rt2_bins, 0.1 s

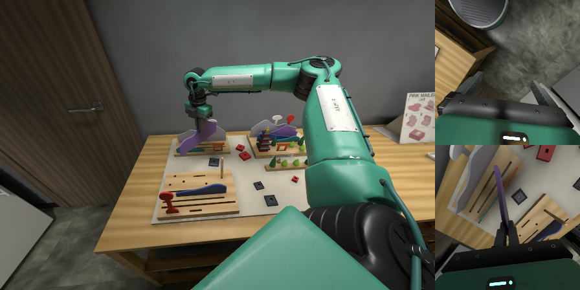R 619 -294 209, 0 0 -100, -95 -32 0, 6. L 432 364 255, 0 0 -100, 0 100 0, 110. Base. Head -34 39. Camera 125 -48 566, 64 -44 -63, -57 -82 0

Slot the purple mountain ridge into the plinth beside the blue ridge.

0 121 134 130 128 128 151 254 128 128 128 128 128 128 0 128 128 128 128 128
